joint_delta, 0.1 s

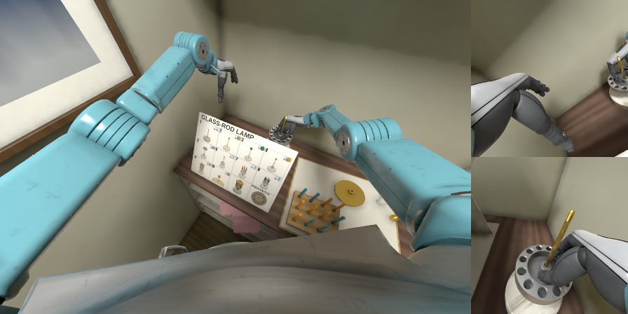R joints 60 19 -7 7 69 -57 -56, 599 -305 130, -8 39 -92, 95 32 5, 8, tips 15 30 124, 15 63 126, 7 43 73. L joints 76 -7 -48 40 47 -57 -1, 656 -57 355, 10 -11 -99, -80 58 -15, 96, tips 15 12 123, 21 -106 124, 4 -106 125. Torso joints 456. Base. Camera 99 -10 702, 57 -8 -82, -14 -99 0

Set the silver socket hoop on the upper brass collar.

R505499501489501502494492t501506499i501493498m500500500 L500500500501500499501500 B500500500
